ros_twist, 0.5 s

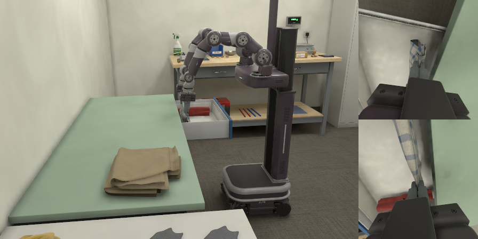R 520 -86 156, 10 3 -99, 99 1 10, 7. L 512 122 153, 9 -1 -100, 100 1 9, 5. Base. Camera 683 2052 759, -6 -94 -32, -100 7 -2

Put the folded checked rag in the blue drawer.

right_twist: {linear: {x: -0.004, y: 0.000, z: -0.054}, angular: {x: 0.01, y: -0.03, z: 0.00}}
right_gripper: {position: 0.008}
left_twist: {linear: {x: -0.005, y: 0.000, z: -0.053}, angular: {x: -0.01, y: -0.03, z: 0.00}}
left_gripper: {position: 0.000}
cmd_vel: {linear: {x: 0.000, y: 0.000}, angular: {z: 0.000}}
